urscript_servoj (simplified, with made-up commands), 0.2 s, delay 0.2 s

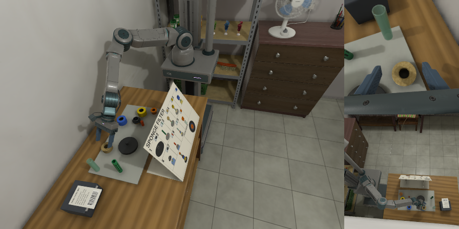R joints 47 71 58 78 85 -36 52, 786 -196 78, 60 -13 -79, -20 -98 1, 74. Torso joints 552. Base. Camera 1116 361 824, -60 -28 -75, -33 94 -9
servoj([0.8121, 1.2427, 1.0125, 1.3552, 1.4847, -0.6337, 0.9149])
rq_move(83)
set_torso([0.552])
set_base([0.000, 0.000, 0.0000])

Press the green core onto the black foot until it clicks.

servoj([0.7074, 1.2109, 1.0513, 1.2967, 1.4726, -0.6876, 0.9520])
rq_move(160)
set_base([0.000, 0.000, -0.0004])
